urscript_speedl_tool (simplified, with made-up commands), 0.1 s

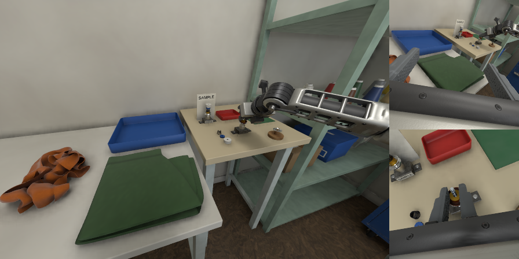R 213 229 512, -7 64 77, 100 0 9, 17. L -330 117 50, 48 7 88, 88 -2 -48, 110. Base. Camera 300, 0 49 87, 100 0 0

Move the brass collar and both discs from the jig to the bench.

right: speedl(in_tool([0.099, 0.002, -0.082, 0.00, 0.00, 0.00]), a=5)
right: rq_move(255)
left: speedl(in_tool([0.000, 0.000, 0.000, 0.00, 0.00, 0.00]), a=5)
left: rq_move(0)
set_base([0.000, 0.000, 0.00])
